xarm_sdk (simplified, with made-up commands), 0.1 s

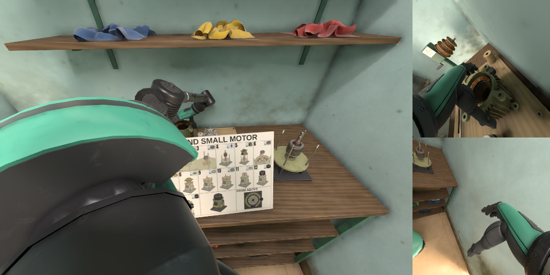R 260 -376 481, 0 0 -100, 99 14 0, 96, tips 15 -12 123, 21 106 124, 4 106 125, -13 107 122, -28 104 102. L 314 721 100, -16 10 -98, 83 -53 -19, 96, tips 15 26 115, 21 -120 115, 4 -120 116, -13 -121 113, -28 -118 92. Base. Head 57 39. Camera 51 72 580, 42 65 -63, 84 -55 -1
right.set_servo_cartesian([259.5, -375.8, 480.8, 179.8, -0.1, 97.8])
right.set_gripper_position(850)
right.move_thumb(14.9, -12.1, 123.1)
right.move_index(21.1, 105.7, 124.2)
right.move_middle(3.9, 106.3, 125.3)
right.move_ring(-12.5, 106.7, 121.6)
right.move_little(-28.2, 104.4, 102.2)
left.set_servo_cartesian([314.4, 720.8, 99.9, -169.3, 0.1, 57.4])
left.set_gripper_position(850)
left.move_thumb(15.5, 25.9, 114.7)
left.move_index(21.0, -120.2, 115.1)
left.move_middle(4.3, -120.1, 116.2)
left.move_ring(-12.6, -121.2, 112.8)
left.move_little(-28.5, -117.7, 91.8)
base.move(0.0, 0.0, 0.0)
head.move(56.9, 39.0)

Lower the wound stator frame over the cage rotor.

right.set_servo_cartesian([259.2, -376.1, 480.6, 179.8, -0.1, 97.8])
left.set_servo_cartesian([314.6, 721.0, 96.4, -169.4, 0.0, 57.4])
left.move_thumb(15.4, 26.1, 114.6)
left.move_index(21.0, -119.9, 114.7)
left.move_middle(4.3, -120.1, 116.3)
left.move_ring(-12.7, -121.0, 112.3)
left.move_little(-28.4, -117.7, 91.9)
head.move(56.8, 39.0)
